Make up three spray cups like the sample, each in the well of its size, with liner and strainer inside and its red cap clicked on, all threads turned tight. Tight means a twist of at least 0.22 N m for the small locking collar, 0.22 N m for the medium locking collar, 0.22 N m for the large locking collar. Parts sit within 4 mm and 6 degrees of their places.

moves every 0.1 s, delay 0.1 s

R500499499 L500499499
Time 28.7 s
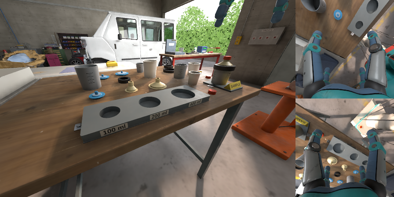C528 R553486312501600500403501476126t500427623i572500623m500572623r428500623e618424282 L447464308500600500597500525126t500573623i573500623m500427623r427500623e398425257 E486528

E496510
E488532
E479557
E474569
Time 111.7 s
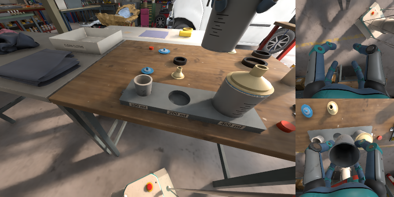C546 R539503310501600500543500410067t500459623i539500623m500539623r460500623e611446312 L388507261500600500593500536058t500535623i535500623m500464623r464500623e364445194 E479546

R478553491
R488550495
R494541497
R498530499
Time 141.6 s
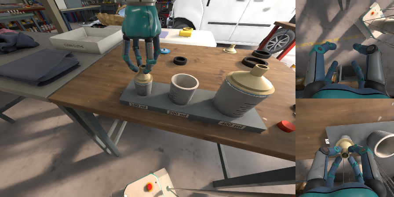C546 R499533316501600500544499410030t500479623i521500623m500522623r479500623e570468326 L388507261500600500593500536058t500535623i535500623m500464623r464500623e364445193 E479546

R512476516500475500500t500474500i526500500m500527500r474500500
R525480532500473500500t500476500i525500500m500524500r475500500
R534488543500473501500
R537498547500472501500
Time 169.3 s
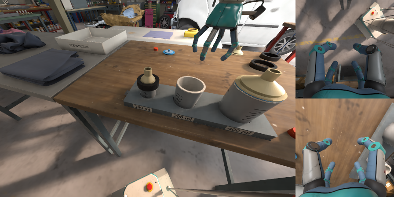C546 R556534340501600500430500428082t500452623i548500623m500548623r452500623e622474305 L388507261500600500593500536058t500535623i535500623m500464623r464500623e364445195 E479546

B531503565
R499499500 L500499499 B534505568
B536507567
B536508561
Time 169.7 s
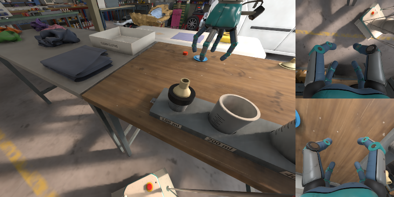C546 R555534340501600500430500428082t500452623i548500623m500548623r452500623e623474302 L388507261500600500593500536058t500535623i535500623m500464623r464500623e364445196 E479546

B535509551
B532511543
B528512535
B522514524
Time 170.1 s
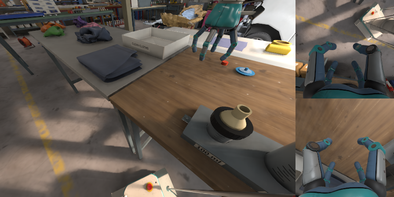C546 R555534340501600500430500428082t500452623i548500623m500548623r452500623e622474303 L388507261500600500593500536058t500535623i535500623m500464623r464500623e364445195 E479546

R501499499 L500499500 B515515511
R503499498 L501498500 B508517496
R503498497
hold
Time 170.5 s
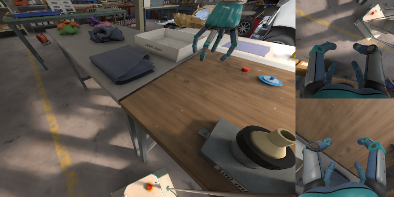C546 R556534340501600499430500428082t500452623i548500623m500548623r452500623e620474307 L388507261500600500593500536058t500535623i535500623m500464623r464500623e365445192 E479546

R500498498
hold
hold
R501499500
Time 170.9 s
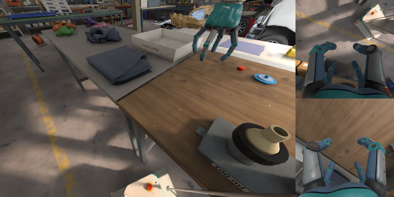C546 R556534340501600500430500428082t500452623i548500623m500548623r452500623e620474307 L388507261500600500593500536058t500535623i535500623m500464623r464500623e364445193 E479546

L501499499
hold
hold
hold
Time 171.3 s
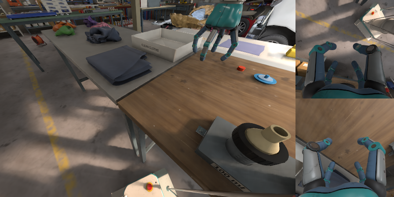C546 R556534340501600500430500428082t500452623i548500623m500548623r452500623e620474307 L388507261500600500593500536058t500535623i535500623m500464623r464500623e364445194 E479546

R508499502t500508500i492500500m500491500r509500501 B500500500
R516500505500499500500t500512500i488500500m500488500r512500501
R526501509t500508500i492500500m500492500r507500500
R536501510500499500500t500510498i486500497m500486497r514500497
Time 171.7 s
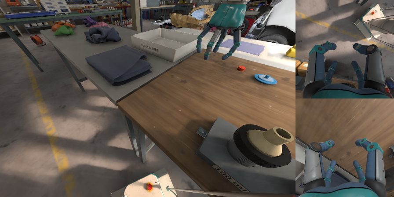C546 R560535341501600499431500428066t500461623i540500624m500540623r460500623e622473305 L388507261500600500593500536058t500535623i535500623m500464623r464500623e364445193 E479546

R546500513501498500500t500503500i497500500m500497500r503500500 L501498496
R551502518t500511498i484500496m500485497r515500497
R554503520500498500500t500498501i502500501m500503501r497500501
R555503518t500497501
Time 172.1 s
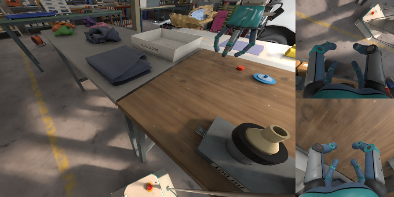C546 R580536348501600500432500427047t500469622i529500622m500530622r471500622e629469299 L388507261500600500593500536058t500535623i535500623m500464623r464500623e364445193 E479546

R556504517501499500500
R554506517501499500500
R549510516501498500500
R544513514
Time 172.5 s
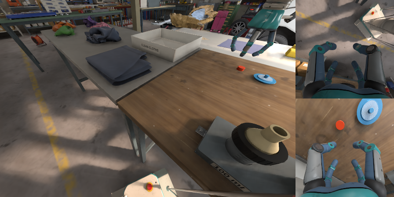C546 R603539356500600500434500425058t500464623i535500623m500536623r465500623e634465293 L388507261500600500593500536058t500535623i535500623m500464623r464500623e364445193 E479546

R531516509500499500500
R518517504500499500500 L500498500
R509514501
R503509499
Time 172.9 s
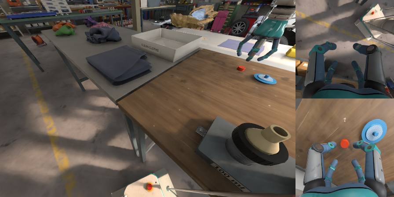C546 R615546359500600500435500424058t500464623i535500623m500536623r464500623e634469293 L388507261500600500593500536058t500535623i535500623m500464623r464500623e364445193 E479546

R500503499
hold
hold
R501512500t500509500i492500500m500492500r508500500
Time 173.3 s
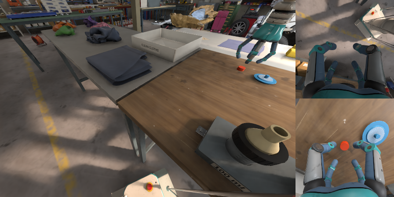C546 R615548359500600500435500424058t500464623i535500623m500536623r464500623e634470293 L388507261500600500593500536058t500535623i535500623m500464623r464500623e364445193 E479546

R502525500t500512500i488500500m500489500r512500500
R501527500t500513500i488500500m500489500r512500500
R501520500t500513500i488500500m500489500r512500500
R500511499t500513500i488500500m500489500r512500500
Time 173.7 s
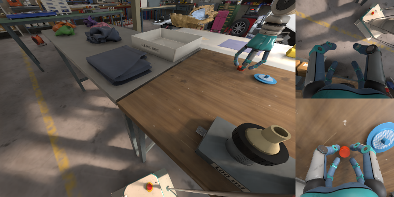C546 R616557359500600500435500424036t500477624i525500623m500526623r475500623e633475294 L388507261500600500593500536058t500535623i535500623m500464623r464500623e364445193 E479546

R500504499t500511500i487500500m500489500r512500500
Rt500502499i496500499m500495500r507500499
Rt500513492i482500490m500482490r518500490
Rt500524482i468500475m500467476r533500475
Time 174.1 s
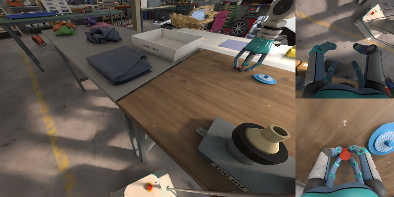C546 R616559359500600500435500424024t500483625i518500625m500521625r481500625e632476295 L388507261500600500593500536058t500535623i535500623m500464623r464500623e364445194 E479546

Rt500531475i460500463m500459464r540500463
Rt500530477i461500465m500460466r539500465
R500495499t500529478i462500467r539500466
R500489499500499500500
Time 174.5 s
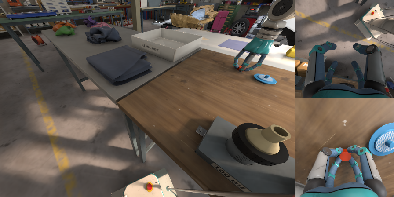C546 R616559359500600500435500424021t500485622i517500622m500520623r482500623e632477295 L388507261500600500593500536058t500535623i535500623m500464623r464500623e364445193 E479546

R498480498500495500500
R494473496500491500500
R489466492500489500500
R484460487500488500500
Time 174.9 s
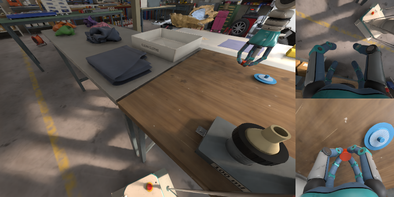C546 R615552358500600500440500420021t500485622i517500622m500520623r482500623e634472293 L388507261500600500593500536058t500535623i535500623m500464623r464500623e364445193 E479546

R479456482500488500500
R475454479500488500500
R476458480500489500500
R479465484500489501500
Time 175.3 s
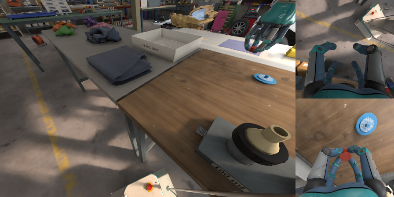C546 R605532351500600500457501410021t500485622i517500623m500520623r482500623e637460289 L388507261500600500593500536058t500535623i535500623m500464623r464500623e364445194 E479546

R485474487499491501500
R490482491499494500500
R495490495500497500500
hold
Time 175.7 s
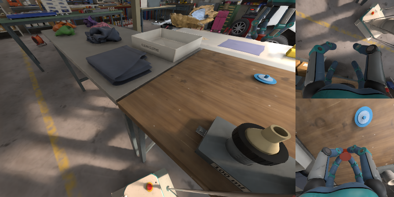C546 R599522346500600500468500405021t500485622i517500623m500520623r482500623e637454286 L388507261500600500593500536058t500535623i535500623m500464623r464500623e364445194 E479546

R500499500
hold
hold
hold
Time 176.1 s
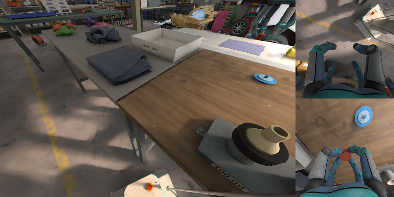C546 R599522346500600500468500405021t500485622i517500622m500520623r482500623e637454286 L388507261500600500593500536058t500535623i535500623m500464623r464500623e364445193 E479546

B497500502
B488500508
B475500517
B462499527
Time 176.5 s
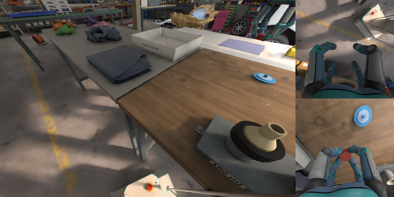C546 R599523346500600500468500405021t500485622i517500623m500520623r482500623e637454286 L388507261500600499593500536058t500535623i535500623m500464623r464500623e364444194 E479546

R501497495 B452499535
R500498498 L501498497 B444499541
B438499548
R500499500500499500500 B437499551
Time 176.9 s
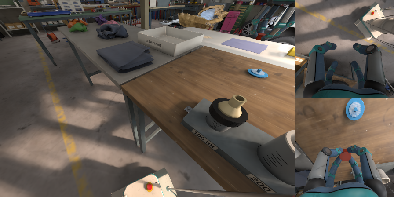C546 R598522346500600500468500405021t500485622i517500623m500520623r482500623e637454287 L388507261500600500593500536058t500535623i535500623m500464623r464500623e363445198 E479546

B438500552
L500499500 B443500551
B452500549
L499500501 B462500544
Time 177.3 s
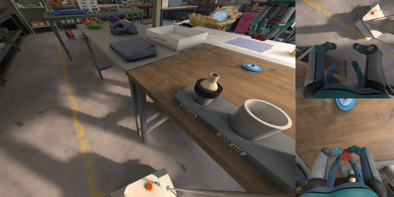C546 R598522346500600500469500405021t500485622i517500622m500520623r482500623e637454288 L388507261500600500593500536058t500535623i535500623m500464623r464500623e363445198 E479546

B474500534
R500500501 B487500525
hold
R500500501t500528479i462501467m500460465r539501466 L499500504
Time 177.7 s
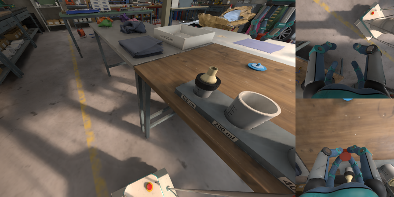C546 R598522346500600500469500405021t500485622i517500623m500520623r482500623e637454286 L387507261500600500593500536058t500535623i535500623m500464623r464500623e364445194 E479546

L501499502
hold
hold
hold
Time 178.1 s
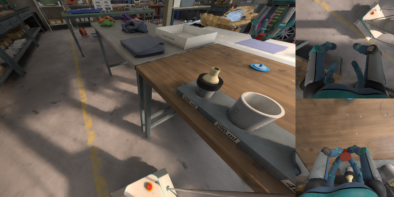C546 R598522346500600500469500405021t500485622i517500622m500520622r482500623e637454286 L388507261500600500593500536058t500535623i535500623m500464623r464500623e364445194 E479546

Ri462501467r539501466
Ri462501467r539501466
Ri462501467r539501466
Ri462501467r539501466
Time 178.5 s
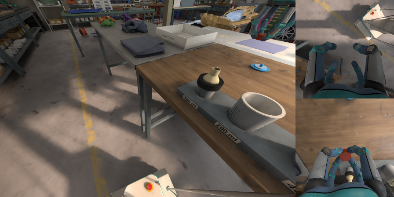C546 R598522346500600500469500405021t500485622i517500622m500520622r482500623e637454286 L388507261500600500593500536058t500535623i535500623m500464623r464500623e364445194 E479546

R494498496500498500500i462501467r539501466
R487498490500496500500i462501467r539501466
R478496483500493500500i462501467r539501466
R470495478500491500500i462501467r539501465
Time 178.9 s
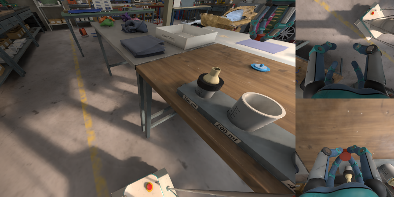C546 R595522343500600500473500404021t500485622i517500622m500520622r482500623e637454286 L388507261500600500593500536058t500535623i535500623m500464623r464500623e364445194 E479546

R461494472500490500500i462501467r539501465
R454494468500490500500i462501467r539501465
R451494466500490500500i462501467r539501465
R451494466500490501500i462502467r539501466
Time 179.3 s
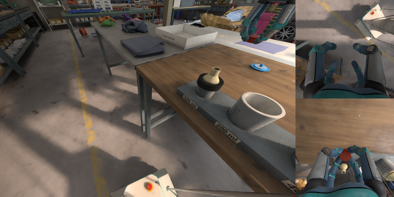C546 R580520333500600500486500401021t500485622i517500623m500520622r482500623e636455288 L388507261500600500593500536058t500535623i535500623m500464623r464500623e364445194 E479546

R451497465499490501500i462502467r539501466
R452500465499490500500i462502467r539501465
R459506470500490500500i462502467r539502465
R468511477500490500500i462502468r539502466
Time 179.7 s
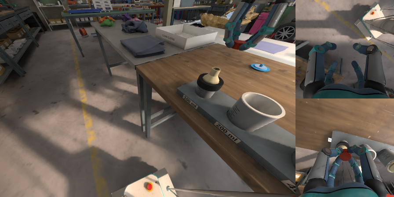C546 R559519318500600500501500400021t500485622i517500622m500520622r482500623e629465299 L388507261500600500593500536058t500535623i535500623m500464623r464500623e364445194 E479546

R481515486500490500500i462502468r539502466
R493515494500491500500i462502468r539502466
R499511498500494501500i462502468r539502466
R500505499i462502468r539502466
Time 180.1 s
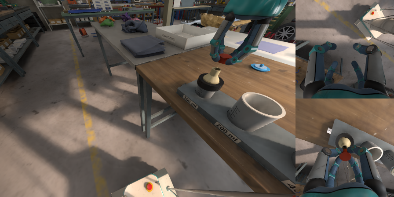C546 R550525312500600501515500401021t500485622i517500623m500520622r482500623e622473306 L388507261500600500593500536058t500535623i535500623m500464623r464500623e364445194 E479546

R500501500500499500500t500528480i462502468r539502466
Ri462502468r539502466
Ri462502468r539502466
Ri462502468r539502466
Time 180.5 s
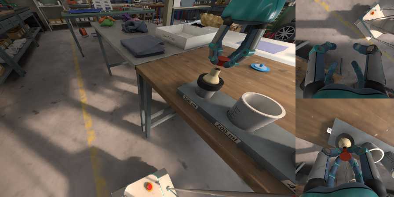C546 R549527312500600500518500402021t500485623i517500623m500520622r482500623e622474306 L388507261500600500593500536058t500535623i535500623m500464623r464500623e364445194 E479546

Ri462502468r539502466
R501500500i462502468r539502466
R501501500i462502468r539502466
R500502501i462502468r539502466
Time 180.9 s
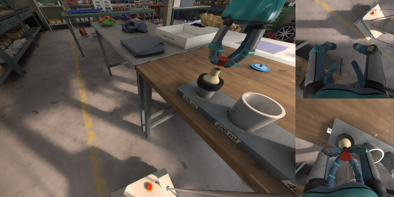C546 R550527312500600500518500402021t500485623i517500623m500520622r482500623e622474306 L388507261500600500593500536058t500535623i535500623m500464623r464500623e364445194 E479546

R500503501i462502468r539502466
R500503501i462502468r539502466
R500502501i462502468r539502466
R500503501i462502468m500460465r539502466
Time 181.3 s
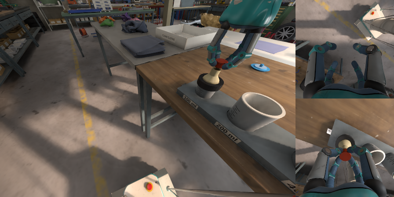C546 R549529313500600500518500402021t500485623i517500623m500520622r482500623e622475306 L388507261500600500593500536058t500535623i535500623m500464623r464500623e364445194 E479546

R501504500i462502468r539502466
R501504499i462502468r539502466
R500503499i462502468r539502466
R500504499i462502468r539502466
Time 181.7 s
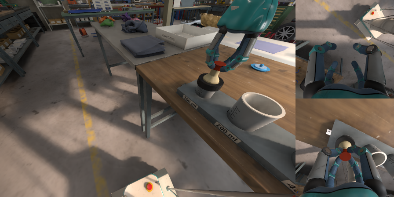C546 R550531313500600500518500402021t500485623i517500623m500520622r482500623e622476305 L388507261500600500593500536058t500535623i535500623m500464623r464500623e364445194 E479546

R500504500i462502468r539502466
R500504500i462502468r539502466
R500504499i462502468r539502466
R501504499i462502468r539502466
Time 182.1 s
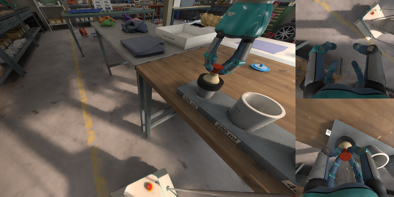C546 R549533313500600500518500402021t500485623i517500623m500520622r482500623e622477305 L388507261500600500593500536058t500535623i535500623m500464623r464500623e364445194 E479546

R500499499i462502468r539502465
Ri462502468r539502465
Ri462502468r539502465
Ri462502468r539502465
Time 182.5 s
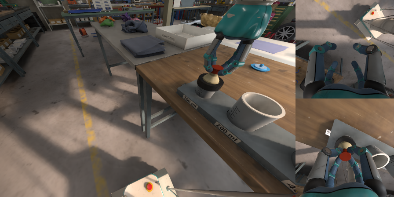C546 R549533313500600500518500402021t500485623i517500623m500519622r482500622e622478305 L388507261500600500593500536058t500535623i535500623m500464623r464500623e364445194 E479546

R501499500i462502468r539502465
Ri462502468r539502465
Ri462502468r539502465
R500501499i462502468r539502465
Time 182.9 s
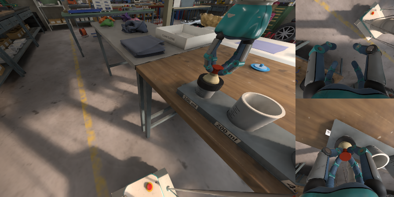C546 R550533313500600500518500402021t500485623i517500623m500519622r483500622e622478305 L388507261500600500593500536058t500535623i535500623m500464623r464500623e364445194 E479546

R500506499i462502468r539502465
R501510499i462502468r539502465
R501512500i462502468r538502466
R501512500t500529477i461500466m500461468r538500467
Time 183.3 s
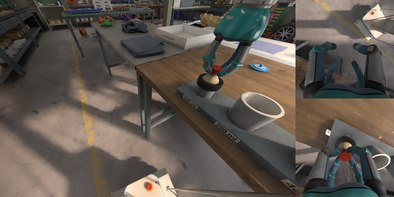C546 R549534313500600501518501402021t500485623i517500622m500519622r483500622e622478306 L388507261500600500593500536058t500535623i535500623m500464623r464500623e364445194 E479546

hold
R501507500
R501500500
R501497500
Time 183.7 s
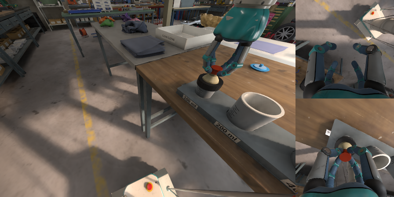C546 R549534313500600501518501402021t500485622i517500622m500520622r482500622e622478305 L388507261500600500593500536058t500535623i535500623m500464623r464500623e364445194 E479546

R501497500
hold
hold
hold
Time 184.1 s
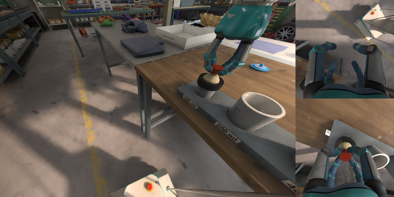C546 R550534313500600500518500402021t500485622i517500622m500520622r482500622e622478305 L388507261500600500593500536058t500535623i535500623m500464623r464500623e364445194 E479546

Rt500523485i468500477m500468479r532500478
R500498499t500508496i488500494m500487495r512500495
R500497499t500499500i501500500m500501500r499500500
Rt500498500i501500500m500502500r498500500
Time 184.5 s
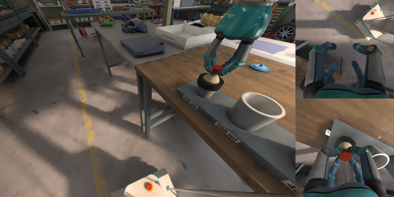C546 R550533313500600500518500402023t500484622i518500623m500520623r482500623e622478305 L388507261500600500593500536058t500535623i535500623m500464623r464500623e364445194 E479546

R500497500t500497500i502500500m500502500r498500500
R501494500t500497499i503500499m500503499r497500499
R503486501t500490500i509500500m500508500r492500500
R509480503
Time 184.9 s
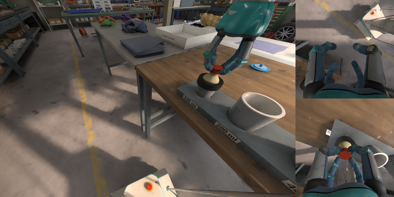C546 R550532313500600500518500402030t500480622i521500622m500524622r478500622e622477305 L388507261500600500593500536058t500535623i535500623m500464623r464500623e364445194 E479546

R525481512m500504501r495500501
R542485522m500500501
R551492527i501500500
R553497528m500499500
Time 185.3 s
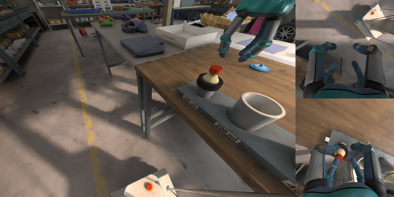C546 R562525320500600500517500402043t500472623i528500623m500529623r472500623e629467299 L388507261500600500593500536058t500535623i535500623m500464623r464500623e364445194 E479546

R553501528
R552504528
R553506528
R553507528
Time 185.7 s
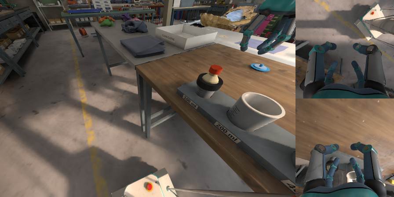C546 R585526332500600500517500402042t500472623i528500623m500528623r472500623e637455286 L388507261500600500593500536058t500535623i535500623m500464623r464500623e364445194 E479546

R552508528
R552509528
R552509527
R551510527
